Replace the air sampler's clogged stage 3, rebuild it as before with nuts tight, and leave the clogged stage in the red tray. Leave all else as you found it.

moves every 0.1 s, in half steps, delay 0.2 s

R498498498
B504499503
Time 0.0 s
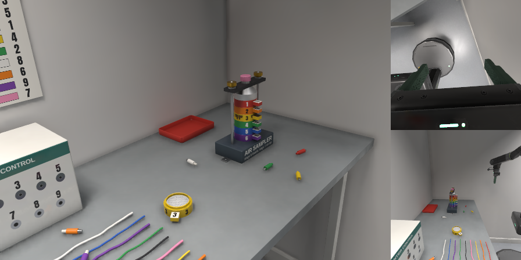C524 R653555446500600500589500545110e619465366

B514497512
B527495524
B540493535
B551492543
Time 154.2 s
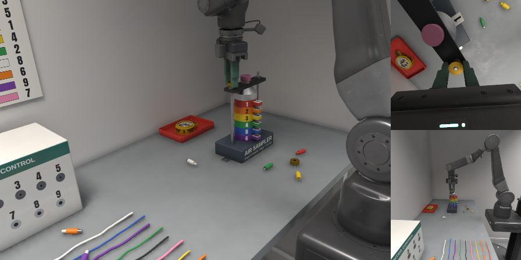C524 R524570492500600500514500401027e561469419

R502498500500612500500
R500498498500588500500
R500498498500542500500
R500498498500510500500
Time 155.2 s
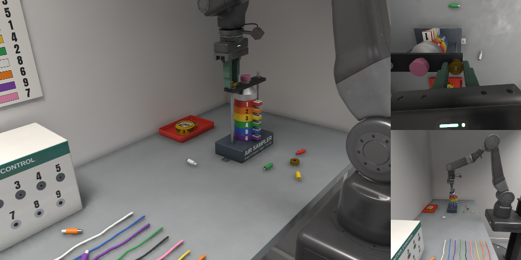C524 R524570492500600500438500422027e561469419

R500500498
hold
R500500498500478500500
R502498498500436500500
R502498498500406500500
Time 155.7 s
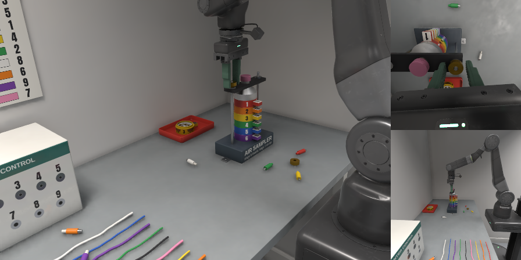C524 R524571492500600500443500418038e561469419

R500498498500396500500
R500498498500396500500
R500498498500396500500
R502498498500394500500
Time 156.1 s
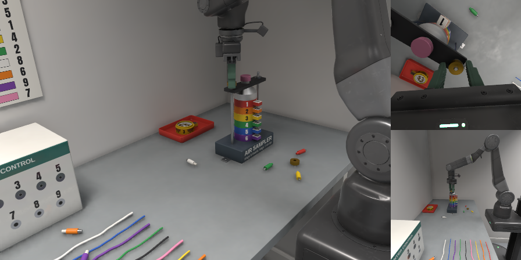C524 R524570492500600500512500401038e561469419

R502500498500394500500
R502500498500396500500
R500498498500396500500
R500498498500396500500
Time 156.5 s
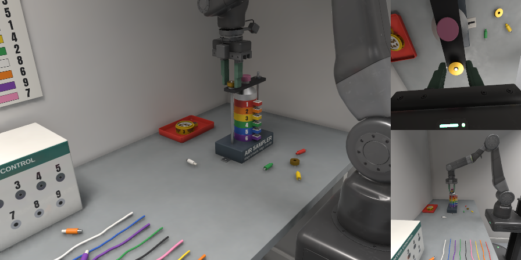C524 R524571492500600500579500438038e561469419

R500498498500396500500
R500500498500396500500
R502498498500394500500
R502498498500394500500
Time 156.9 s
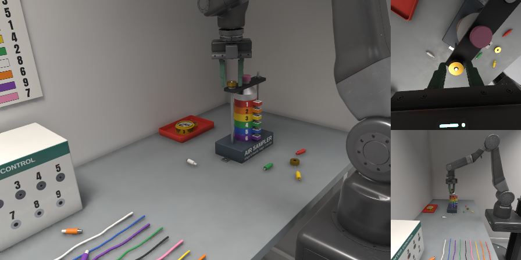C524 R524570492500600500599500511038e561469419

R500498498500396500500
R500500498500420500500
R500500498500460500500
hold
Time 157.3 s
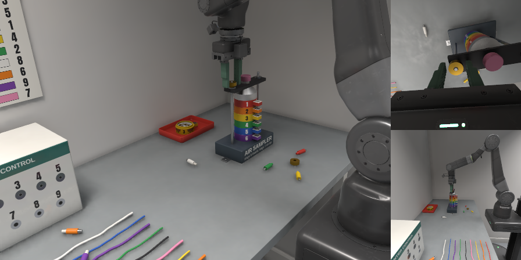C524 R524570492500600500567500574038e561469419

hold
R502498498500500500462
hold
hold
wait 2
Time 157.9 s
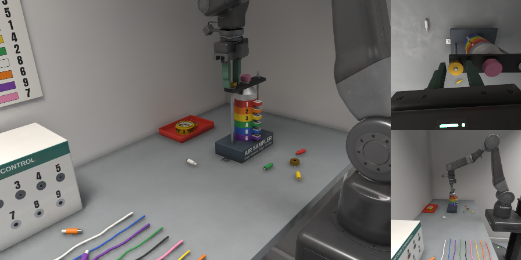C524 R524570492500600500563500577038e561469419

hold
R500498498500508500500
R500498498500544500500
R500498498500582500500
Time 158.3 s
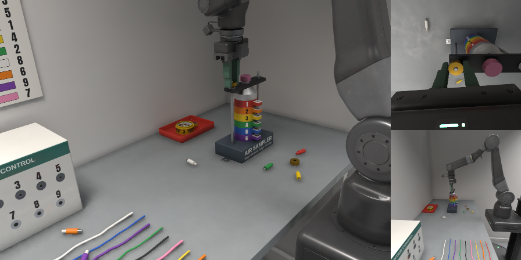C524 R524570492500600500565500576027e561469419

R500498498500600500500
R500498498500604500500
R500498498500606500500
R500498498500606500500
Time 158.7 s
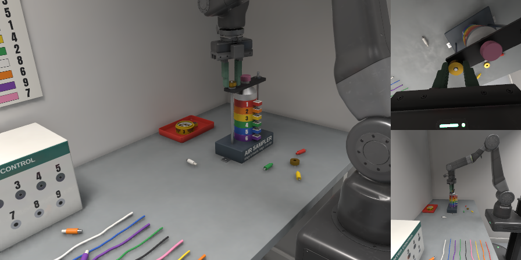C524 R524571492500600500598500518027e561469419

R500498498500604500500
R500498498500604500500
R500498498500604500500
R500498498500604500500
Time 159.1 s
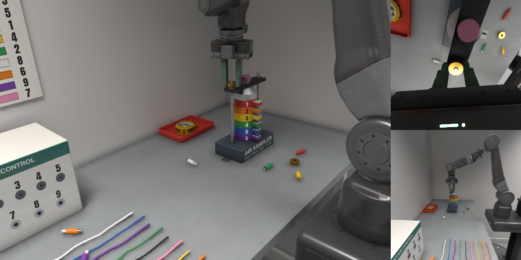C524 R524571492500600500582500443027e561469419

R500498498500606500500
R500498498500606500500
R500498500500606500500
R500498500500608500500
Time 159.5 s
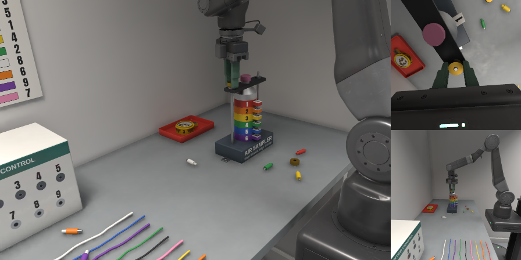C524 R524571492500600500520500402027e561469419

R502498500500608500500
R502500498500600500500
R502500498502564500500
hold
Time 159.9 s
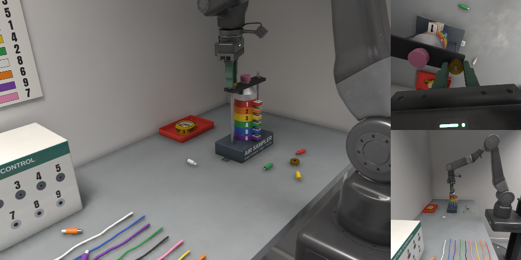C524 R524570492500600499447500415028e561469419

R500498498500506500500
hold
hold
R500498498500500500517
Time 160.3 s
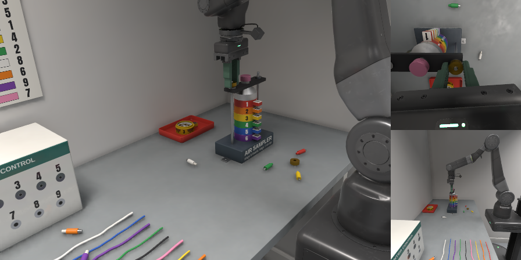C524 R524570492500600500438500422027e561469419

hold
hold
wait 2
R502500498
R502496498
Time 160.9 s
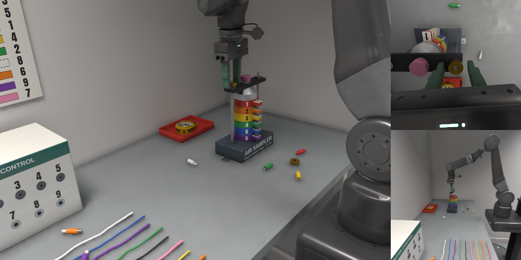C524 R524570492500600500438500422044e561469419

R502480498
R502464498500498500500
R511456495500488500500
R524458489500474500500
R545472481500450500500
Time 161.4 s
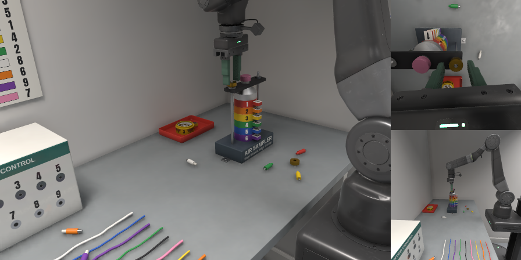C524 R524566492500600500439500421044e563468417

R565490476500426500500
R578500471500410500500
R582500468500402500500
R585500466500400500500
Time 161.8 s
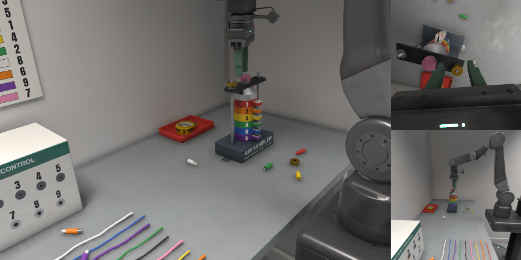C524 R535561488500600500478500402044e571465410

R584500468500400500500
R584502468500400500500
R580504469500400498500
R572518472500400498500
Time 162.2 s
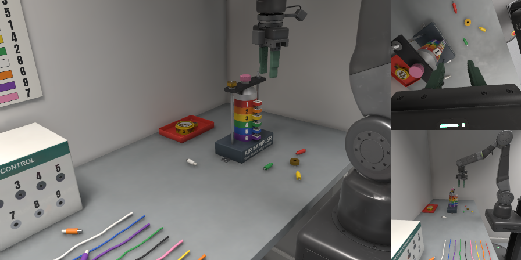C524 R553561482499600500550500413044e579462401

R559536477500400498500
R540560483500400500500
R523582491500400500500
R511604495500398498500
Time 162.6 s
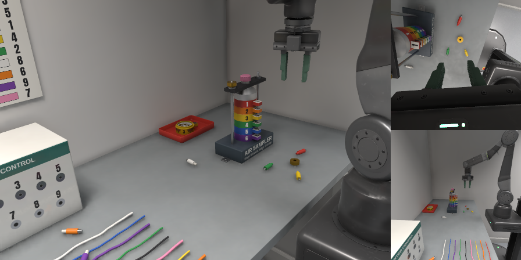C524 R567567476500600500595501470044e582462398

R504614498500398498500
R500618500500400500500
R500616500500402500500
R500606498502410500500
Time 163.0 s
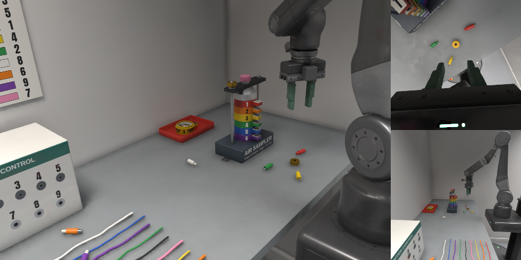C524 R569590475500600500590500543044e576465415

R498590498502422500500
R500564498502446500500
R500538498500466500500
R500516498500484500500
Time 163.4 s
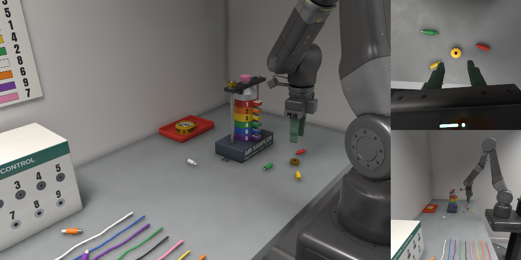C524 R569612475500600500548500588044e569472432

hold
hold
hold
R500512498
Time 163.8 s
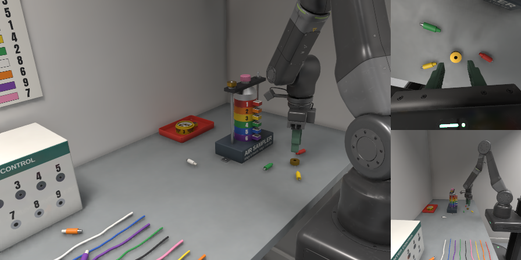C524 R569615475500600500538500592044e568473435

R500528498
R500546500
R500556498
R500548498
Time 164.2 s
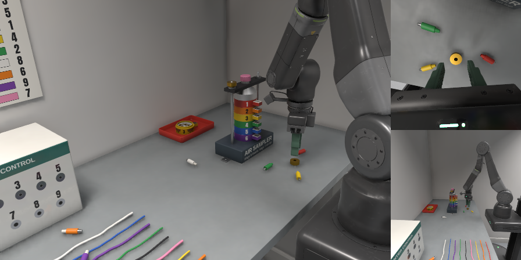C524 R569621475500600500539500592044e566477440

R500532498
R500516498
hold
hold
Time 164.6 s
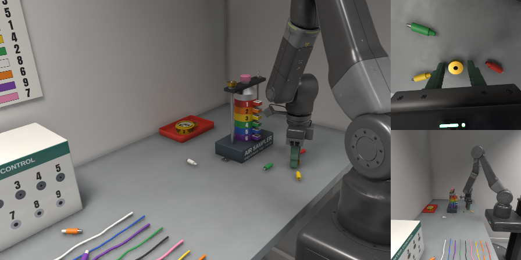C524 R569629475500600500539500592044e563482448

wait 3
R498498500
hold
R500500500
hold
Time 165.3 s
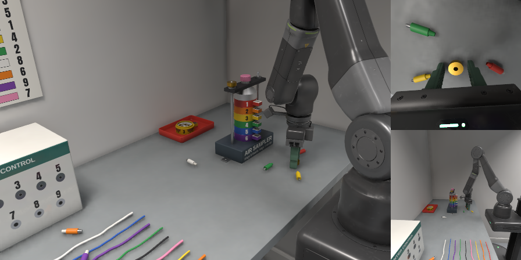C524 R569629475500600500539500592044e563482448

hold
R500498498500500500460
R500498498500500500460
R500498498500500500460
hold
R500500498500500500473
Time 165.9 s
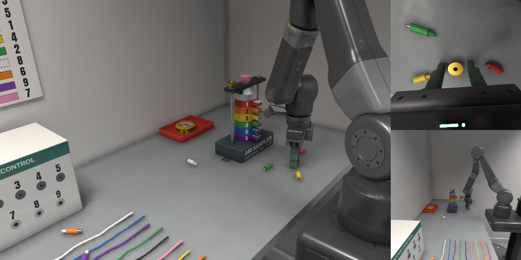C524 R569629475500600500539500592034e563482448

hold
R500496498
R500480498502498500500
R500456498502492500500
R500426498500472500500
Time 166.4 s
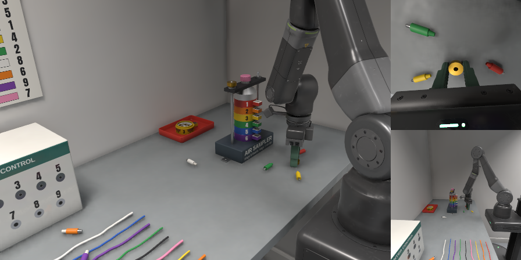C524 R569627476500600500538500592027e563481446

R500400498500452500500
R500384498500438500500
R500376498500430498500
R500374498500428498500
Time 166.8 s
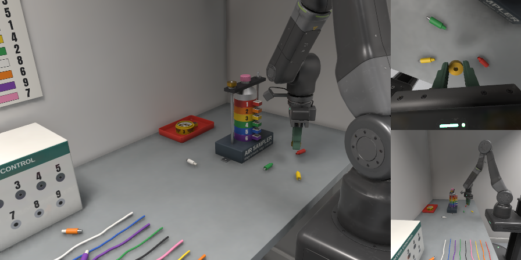C524 R569608476500600500507500600027e571470427

R500374498500428500500
R498374500498426500500
R495376507498424500500
R484386530500418500500
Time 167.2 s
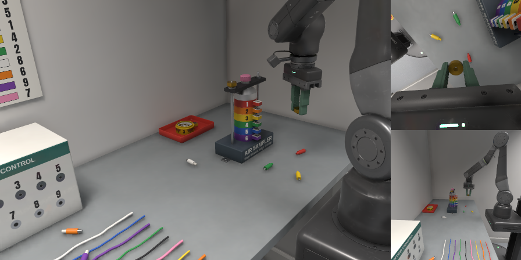C524 R569580475500600500454500589027e580463404

R469404555500412500500
R454440583498414500500
R443472604500422500500
R440492614500428500500
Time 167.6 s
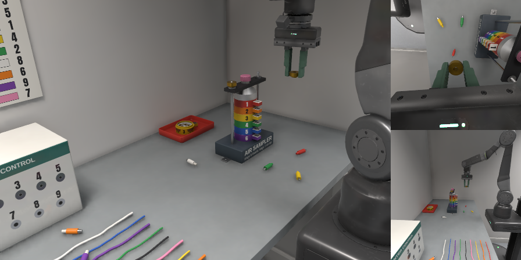C524 R563560486500600500411500545027e580463404

R440500610500432500500
R446504598502440502500
R456506581502450502500
R472518551502468502500
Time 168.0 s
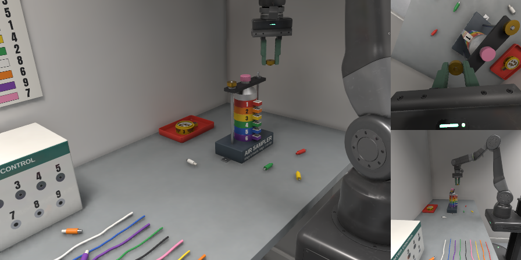C524 R551559510500600499400500496027e570469425

R487528523502484500500
R497520506
hold
hold
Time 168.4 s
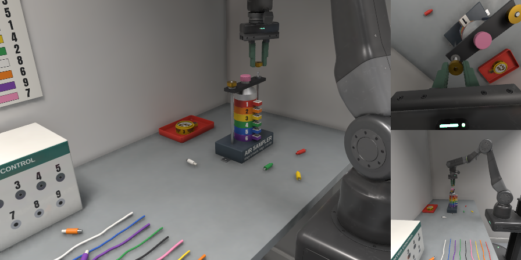C524 R547563517500600500402500480027e567473432

R500498496
hold
hold
R500498496
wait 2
R503506494
R503516494
R500518496
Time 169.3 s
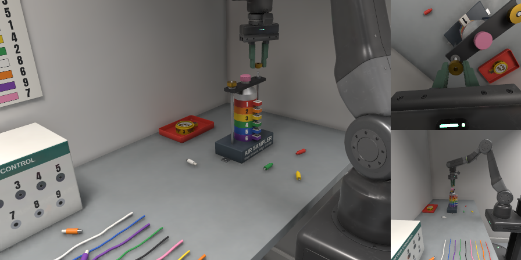C524 R547564517500600500402500481027e567472432

R500516498
R500516496
R500516496
hold
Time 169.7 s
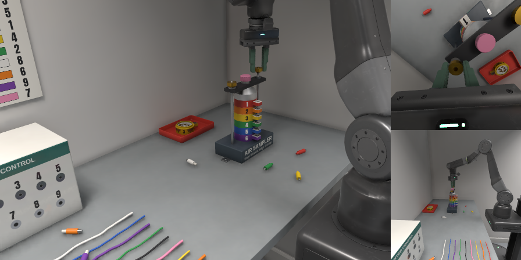C524 R547568517500600500402500481027e566473433

hold
R500500496500546500500
R500500496500592500500
R500500496500612502500
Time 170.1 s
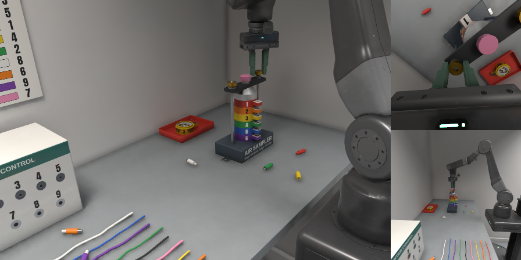C524 R547569517500600500401500484027e566473433

R500500496500612502500
R500500496500612500500
R500500496500612500500
R502500496500612502500
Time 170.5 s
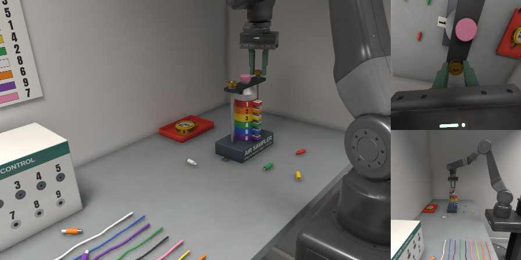C524 R547569517500600500421500561027e566473434

R502500496500612500500
R502500496500612500500
R502500496500612500500
R502500496500614500500
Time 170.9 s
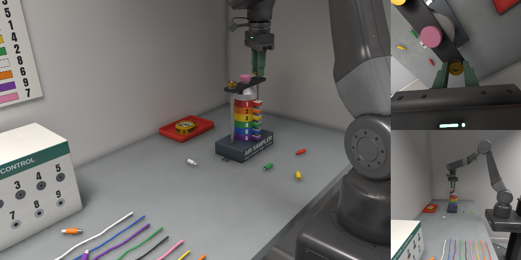C524 R547569517500600500492500600027e566473434

R503500494500612500500
R503500494500612500500
R503500494500612500500
R503500494500612500500
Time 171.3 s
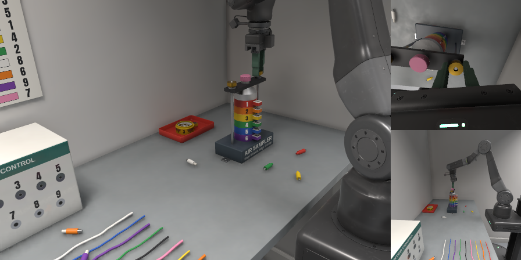C524 R547569517500600500568500573027e566473434

R501500494500612500500
R501500494500612500500
R501500494500612500500
R501500494500612500500
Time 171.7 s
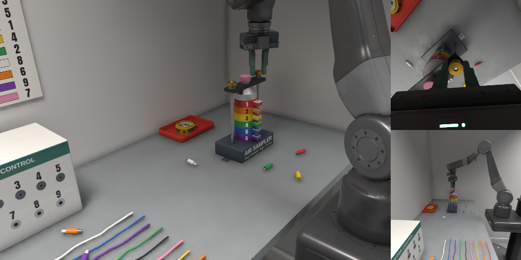C524 R547570517500600501600500498027e566473434

R501500494500612500500
R501500494500612500500
R501500494500612502500
R501500494500612502500
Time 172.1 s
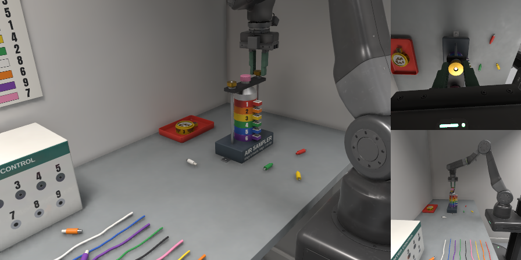C524 R547570517500600500566500425027e566473434

R499500494500612500500
R498500496500612500500
R498500496500612500500
R498500496500612500500
